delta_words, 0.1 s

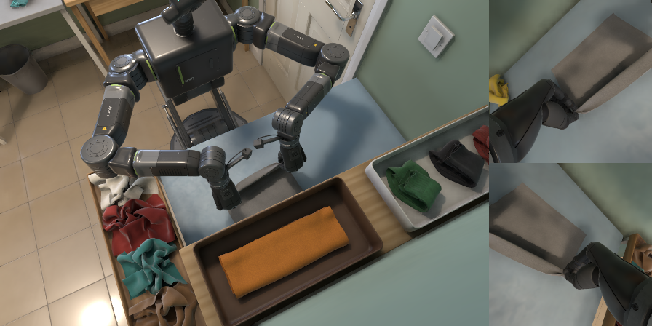R -78 963 300, -16 94 29, 46 33 -82, 0, tips 14 43 123, 21 49 125, 3 52 126, -12 47 122, -28 49 109. L 107 979 417, -15 95 28, -44 -32 84, 1, tips 16 -34 125, 21 -51 126, 3 -49 125, -12 -47 122, -28 -49 110. Base. Camera 1043, -3 92 40, 100 3 0

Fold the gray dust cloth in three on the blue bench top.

R right 8 down 6 near 14 tipaway 3 tipleft 2t505527486i498484492m501491496r500501500l500501500 L right 6 down 4 near 10 tipaway 3 ccw 1 tipleft 2 close 1t503465485i498519492m501508496r500500500l500500500 B500500500
